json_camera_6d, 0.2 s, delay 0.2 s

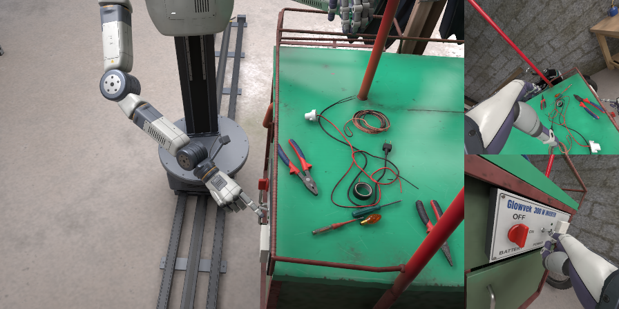R 47 154 1133, 57 66 49, 40 30 -87, 0, tips 28 83 87, 24 138 103, 6 40 64, -10 38 58, -21 37 55. L 241 -299 868, 4 85 53, -10 -52 85, 96, tips 15 12 123, 21 -106 124, 4 -106 125, -13 -107 122, -28 -104 102. Base. Camera 1700, 0 -65 -76
{"right": {"position": [0.047, 0.154, 1.133], "rotation": [0.720, -0.688, 0.087, 0.396, 0.304, -0.867], "gripper": 0.000, "thumb": [0.028, 0.083, 0.087], "index": [0.024, 0.138, 0.103], "middle": [0.006, 0.040, 0.064], "ring": [-0.010, 0.038, 0.058], "little": [-0.021, 0.037, 0.055]}, "left": {"position": [0.241, -0.299, 0.868], "rotation": [-0.994, 0.084, -0.065, -0.100, -0.520, 0.848], "gripper": 0.096, "thumb": [0.015, 0.012, 0.123], "index": [0.021, -0.106, 0.124], "middle": [0.004, -0.106, 0.125], "ring": [-0.013, -0.107, 0.122], "little": [-0.028, -0.104, 0.102]}, "base": [0.000, 0.000, 0.000]}

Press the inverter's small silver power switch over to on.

{"right": {"position": [0.041, 0.149, 1.136], "rotation": [0.717, -0.690, 0.095, 0.396, 0.291, -0.871], "gripper": 0.015, "thumb": [0.018, 0.021, 0.124], "index": [0.021, 0.086, 0.126], "middle": [0.005, 0.065, 0.117], "ring": [-0.012, 0.057, 0.111], "little": [-0.020, 0.040, 0.093]}, "left": {"position": [0.241, -0.300, 0.869], "rotation": [-0.994, 0.084, -0.066, -0.100, -0.519, 0.849], "gripper": 0.096, "thumb": [0.015, 0.012, 0.123], "index": [0.021, -0.106, 0.124], "middle": [0.004, -0.106, 0.125], "ring": [-0.013, -0.107, 0.122], "little": [-0.028, -0.104, 0.102]}, "base": [0.000, 0.000, 0.000]}
